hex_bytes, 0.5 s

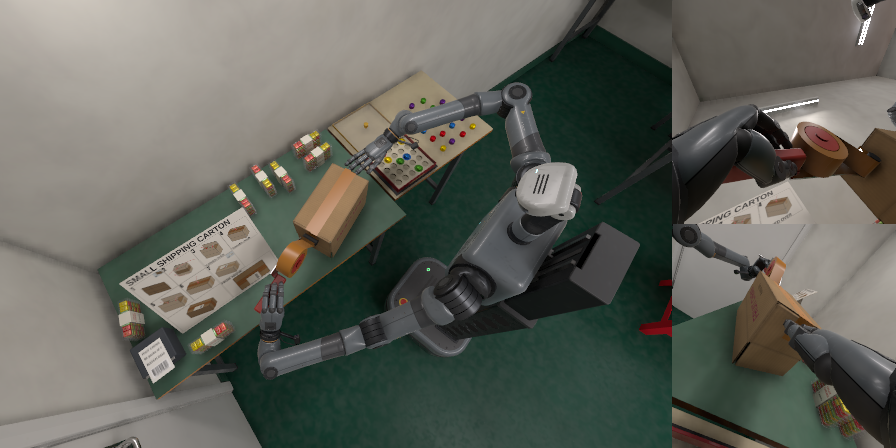R 109 1062 700, -25 95 -18, -80 -31 -51, 27, tips 58 103 74, 33 141 99, 6 153 101, -22 145 97. L -207 988 210, 2 -2 100, -15 99 2, 16, tips 16 -27 124, 25 -60 124, 6 -58 121, -13 -56 117. Base. Camera 1968, -2 92 40, 100 2 0

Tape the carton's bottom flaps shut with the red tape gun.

800800800800800800B468008008007FC8117E680080080080080080081686581978181C851FD0800800800800800800800800800800800800800800800
